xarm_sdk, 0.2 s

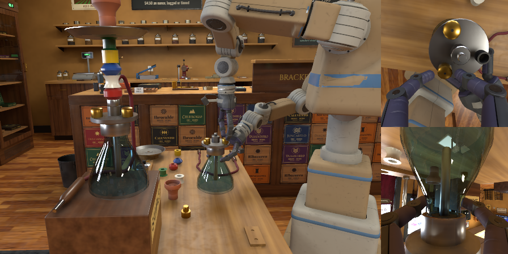R 402 141 121, 30 83 -46, -94 34 0, 48, tips 0 -33 146, 0 32 146. L 366 145 210, 0 0 -100, 66 -75 0, 31, tips 0 24 146, 0 -23 147. Base. Camera -4 1048 462, 48 -85 -22, -87 -49 -1
right.set_servo_cartesian([402.1, 140.6, 120.6, -179.9, 62.7, -109.9])
right.set_gripper_position(327)
right.move_thumb(0.0, -33.1, 145.6)
right.move_index(0.0, 32.0, 146.3)
left.set_servo_cartesian([365.7, 145.0, 209.9, -180.0, 0.1, 41.7])
left.set_gripper_position(206)
left.move_thumb(0.0, 23.8, 146.2)
left.move_index(0.0, -23.4, 146.7)
base.move(0.0, 0.0, 0.0)

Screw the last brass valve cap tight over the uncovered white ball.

right.set_servo_cartesian([402.5, 139.5, 117.2, -180.0, 62.3, -110.1])
right.set_gripper_position(227)
right.move_thumb(0.0, -8.7, 138.1)
right.move_index(0.0, -1.3, 135.2)
left.set_servo_cartesian([365.8, 144.5, 199.5, -179.9, -0.1, 41.6])
left.set_gripper_position(207)
left.move_index(0.0, -23.7, 146.7)
base.move(-0.1, 0.1, 0.0)
